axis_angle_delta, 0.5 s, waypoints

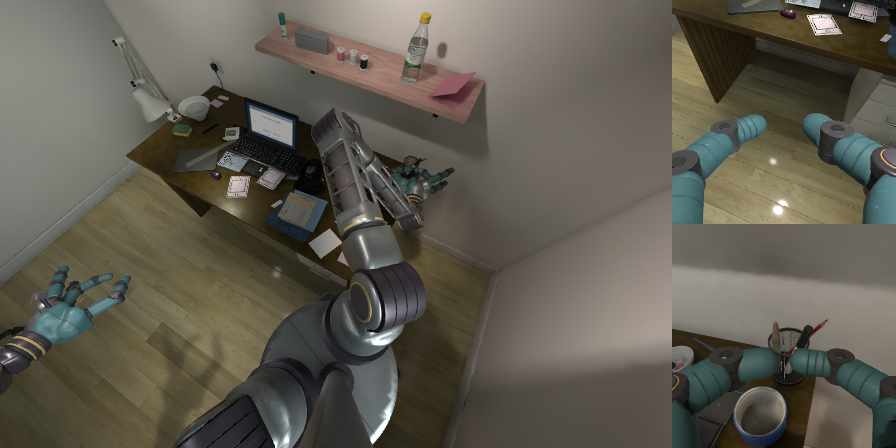R 360 -831 192, 56 -79 -25, -82 -57 -1, 11, tips 0 -21 208, 37 164 206, 0 18 211, -37 164 207. L 724 401 232, 53 -68 -51, -77 -64 5, 40, tips 0 35 232, 37 -164 207, 0 -32 234, -37 -164 207. Camera 23 -41 1120, 34 -31 -89, -66 -75 0

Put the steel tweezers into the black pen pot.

right position: -0.1 0.0 -0.4; rotation: 0.02 -0.59 0.81 0.2; gripper: 1.2; thumb: 0.0 0.0 0.0; index: 0.0 0.0 0.0; middle: 0.0 0.0 0.0; ring: 0.0 -0.1 0.1
left position: -0.1 -0.1 -0.2; rotation: -0.18 0.89 -0.41 0.4; gripper: 4.0; thumb: 0.0 0.0 0.0; index: 0.0 0.1 0.0; middle: 0.0 0.0 0.0; ring: 0.0 0.1 0.0
